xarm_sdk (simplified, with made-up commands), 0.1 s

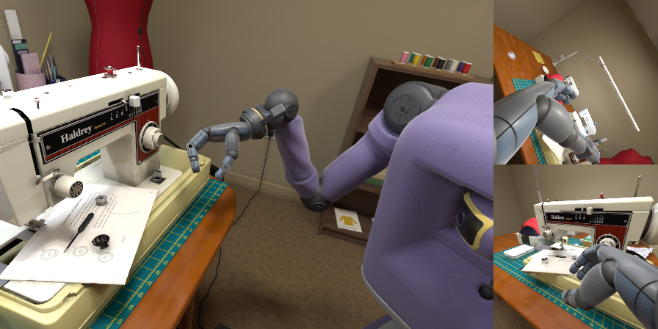R 488 -373 172, 48 48 -74, 80 -59 13, 30, tips 17 17 106, 26 63 107, 7 63 107. L 514 90 486, 5 -98 17, -98 -1 22, 83, tips 17 11 104, 26 -92 107, 7 -92 107. Camera 683 62 447, -47 -74 -47, -87 47 14
right.set_servo_cartesian([488.0, -373.0, 171.5, 169.9, -41.5, 60.3])
right.set_gripper_position(314)
right.move_thumb(16.7, 17.3, 105.9)
right.move_index(26.3, 63.4, 106.5)
right.move_middle(7.2, 63.4, 106.5)
left.set_servo_cartesian([514.2, 89.6, 486.5, 51.6, -73.9, 40.1])
left.set_gripper_position(850)
left.move_thumb(16.7, 10.8, 104.2)
left.move_index(26.3, -91.7, 106.6)
left.move_middle(7.2, -91.7, 106.6)

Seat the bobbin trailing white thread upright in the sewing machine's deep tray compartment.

right.set_servo_cartesian([503.9, -361.1, 167.1, 171.5, -33.7, 54.8])
right.set_gripper_position(318)
right.move_thumb(16.7, 17.4, 106.0)
right.move_index(26.3, 63.8, 106.6)
right.move_middle(7.2, 63.8, 106.6)
left.set_servo_cartesian([514.1, 89.4, 486.5, 51.3, -73.9, 40.3])
